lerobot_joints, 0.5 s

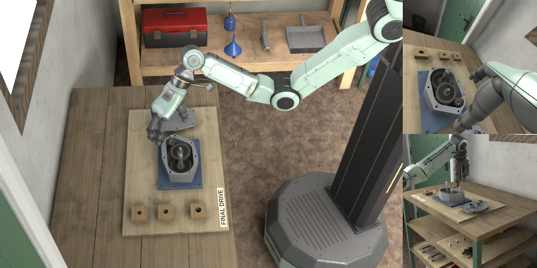R joints 26 33 88 28 -93 -40, 701 -175 139, 2 2 -100, 92 39 2, 115, tips 19 -11 148, 31 123 150, 8 124 150, -14 49 80. Torso joints 689. Camera 1005 838 1371, -24 -59 -77, -93 38 0
{"j1.pos": 25.5, "j2.pos": 33.2, "j3.pos": 87.5, "j4.pos": 27.9, "j5.pos": -93.1, "j6.pos": -39.8, "grip.pos": 100, "thumb_x.pos": 19.1, "thumb_y.pos": -10.5, "thumb_z.pos": 147.6, "index_x.pos": 30.5, "index_y.pos": 123.1, "index_z.pos": 149.6, "middle_x.pos": 8.1, "middle_y.pos": 124.0, "middle_z.pos": 150.0, "ring_x.pos": -13.6, "ring_y.pos": 48.7, "ring_z.pos": 79.6, "t1.pos": 689.4}

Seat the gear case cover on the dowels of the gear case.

{"j1.pos": 30.0, "j2.pos": 33.4, "j3.pos": 87.2, "j4.pos": 30.8, "j5.pos": -96.2, "j6.pos": -45.7, "grip.pos": 63, "thumb_x.pos": 19.3, "thumb_y.pos": 12.7, "thumb_z.pos": 148.8, "index_x.pos": 30.4, "index_y.pos": 101.5, "index_z.pos": 149.9, "middle_x.pos": 8.0, "middle_y.pos": 102.2, "middle_z.pos": 149.9, "ring_x.pos": -13.6, "ring_y.pos": 48.7, "ring_z.pos": 79.5, "t1.pos": 689.4}
